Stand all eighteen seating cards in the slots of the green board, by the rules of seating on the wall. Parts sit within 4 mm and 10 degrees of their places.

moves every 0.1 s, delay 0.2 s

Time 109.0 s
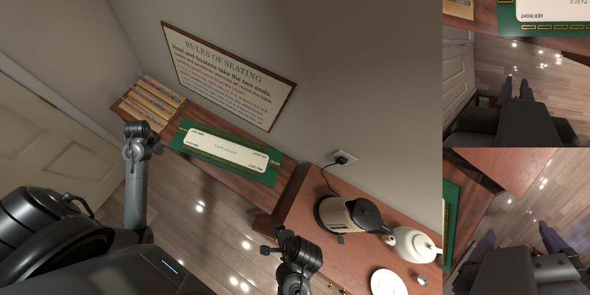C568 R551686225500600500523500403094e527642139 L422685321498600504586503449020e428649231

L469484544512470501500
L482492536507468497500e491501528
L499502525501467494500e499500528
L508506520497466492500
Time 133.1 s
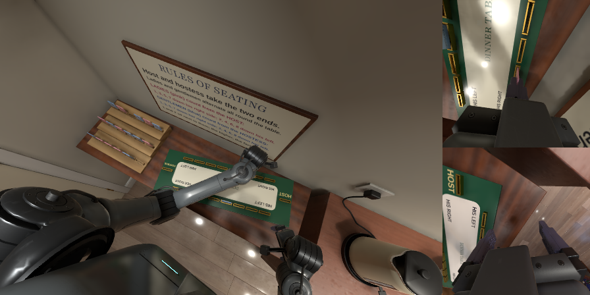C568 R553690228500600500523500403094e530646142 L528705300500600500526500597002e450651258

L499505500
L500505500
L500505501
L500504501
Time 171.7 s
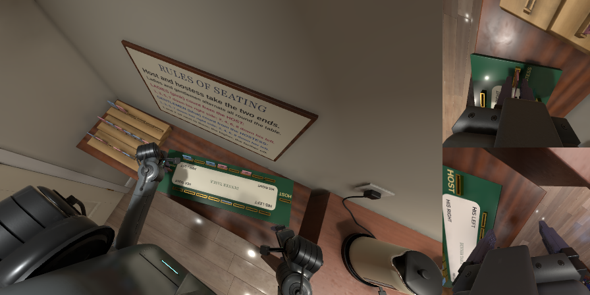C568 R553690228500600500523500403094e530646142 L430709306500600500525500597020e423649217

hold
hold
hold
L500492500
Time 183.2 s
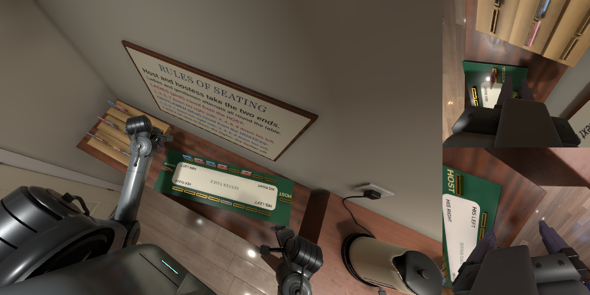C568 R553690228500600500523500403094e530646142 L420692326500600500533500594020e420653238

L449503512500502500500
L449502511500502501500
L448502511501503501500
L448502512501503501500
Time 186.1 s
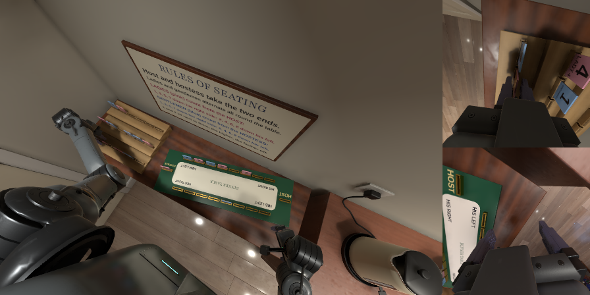C568 R553690228500600500523500403094e530646142 L342708342500600500546500589020e404644277

hold
hold
hold
hold
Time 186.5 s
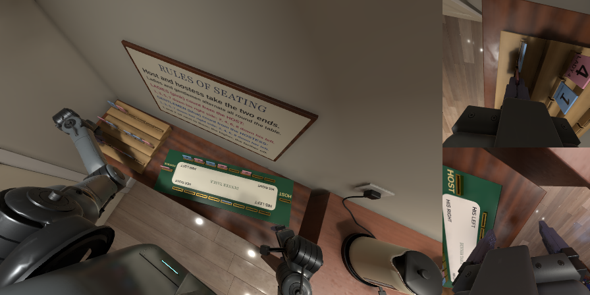C568 R553690228500600500524500403094e530646142 L342708342500600500546500589002e404644277

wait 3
L500491500
L501482500
L504473499
L511468497
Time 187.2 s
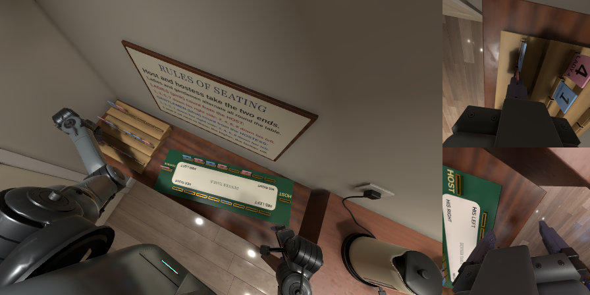C568 R553690228500600500523500403094e530646142 L342706342499600500546500589002e404644276

L525472491499499499500
L538479486499498499500
L547487484500498499500
L550493483500498499500
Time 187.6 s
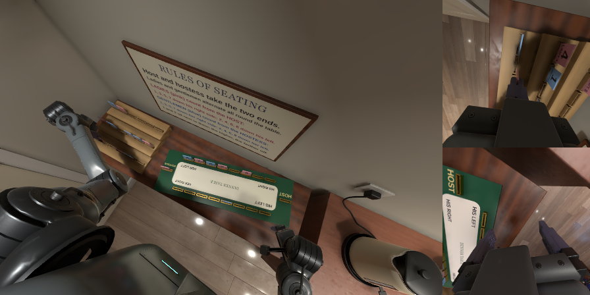C568 R553690228500600500524500403094e530646142 L350693340500600500545500589002e408648269

L550497481499498500500
L550499480499498500500
L551500480500498499500
L551501480500498499500e519504467
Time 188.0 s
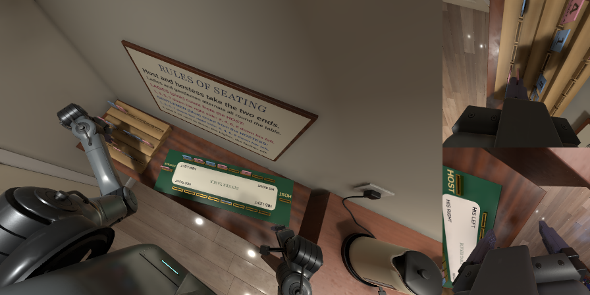C568 R553690228500600500524500403094e530646142 L371690332499600500543500591002e416653254

L550502479500497499500e516502466
L549501479e511500466
L548501479499498500500e507498466
L548501478499498500500e504496467
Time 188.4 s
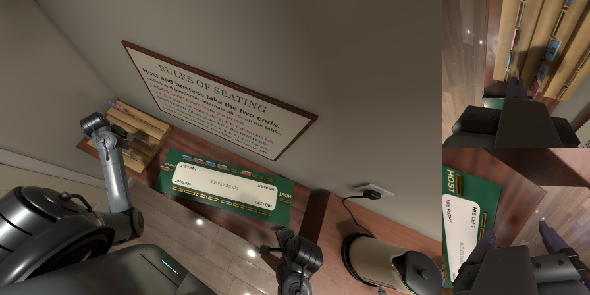C568 R553690228500600500524500403094e530646142 L393690323500600500539500592002e423654238

L548501477500498499500e500494468
L548501477500498499500e496493470
L548501477500498500500
L547501476500498500500
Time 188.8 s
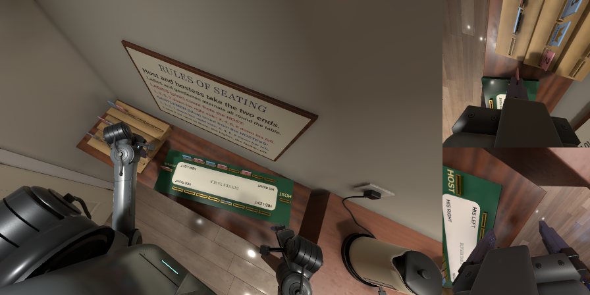C568 R553690228500600500524500403094e530646142 L415690313500600500536500593002e422651224

L547501476500498499500
L547501476500498499500
L547501475500498500500
L546501475500498500500
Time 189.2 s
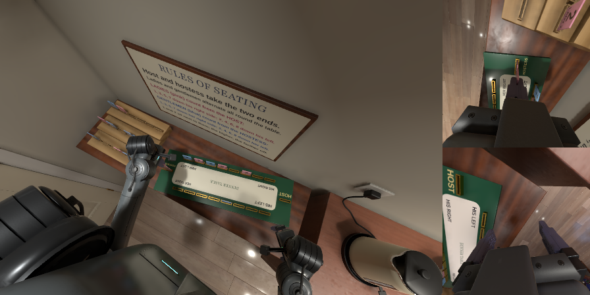C568 R553690228500600500523500403094e530646142 L436691303500600500533500594002e414647216

L545502475500498499500
L546503474500498499500
L546504473500498499500
L545505473500498499500
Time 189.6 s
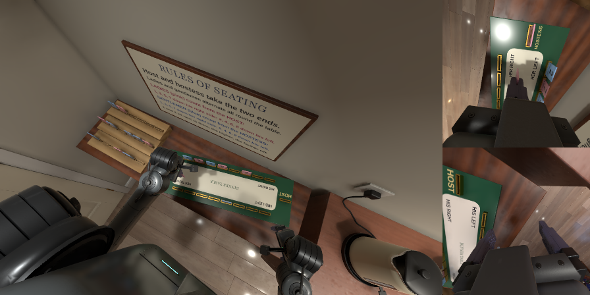C568 R553690228500600500523500403094e530646142 L456691291500600500530500595002e402646221

L544508473499498500500
L543511473499498500500
L540514475
L534517479500499500500
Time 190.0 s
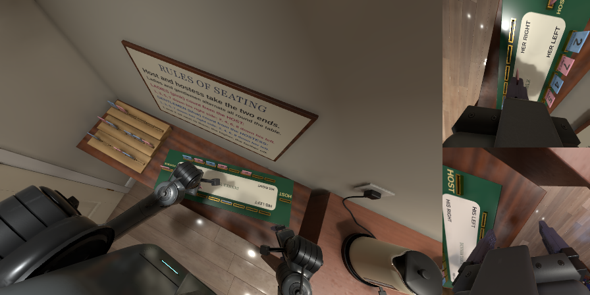C568 R553690228500600500524500403094e530646142 L476694279500600500527500596002e400648234

L522518487
L511516495
L504510499
hold
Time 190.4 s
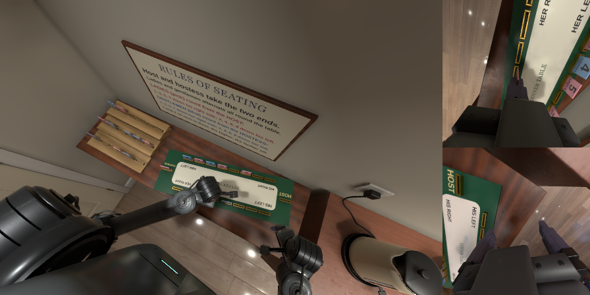C568 R553690228500600500524500403094e530646142 L489701271499600500526500597002e405650239

hold
hold
hold
L499502500
L499505500
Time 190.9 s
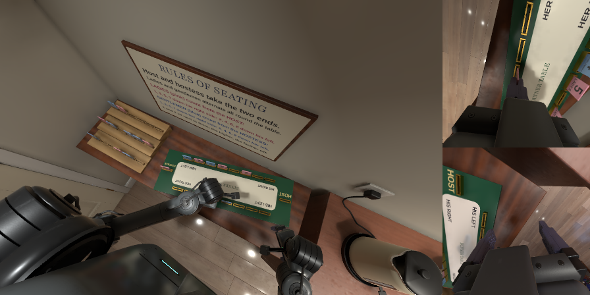C568 R553690228500600500523500403094e530646142 L489702270500600500526500597002e405650239

L500506500
L500505500
L500504500
L500505500
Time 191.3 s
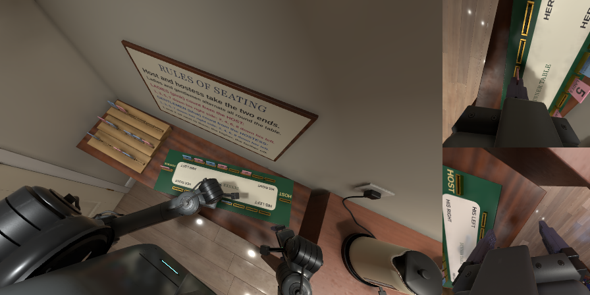C568 R553690228500600500523500403094e530646142 L489705270500600500526500597002e405650239

L500505500
L500505500
L500505500
L500505500
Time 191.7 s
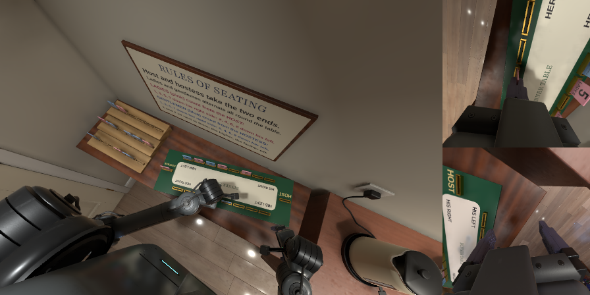C568 R553690228500600500523500403094e530646142 L489707270500600500526500597002e405650238

L500504500
L500502500500499499518
hold
L500500500500500500500
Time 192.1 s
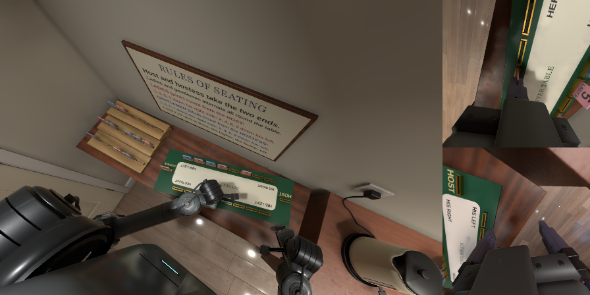C568 R553690228500600500523500403094e530646142 L489708270500600500525500597002e405650237

hold
hold
hold
hold
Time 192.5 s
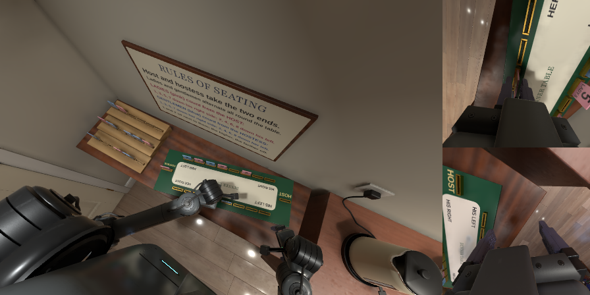C568 R553690228500600500523500403094e530646142 L489708270500600500525500597020e405650237

hold
hold
hold
hold
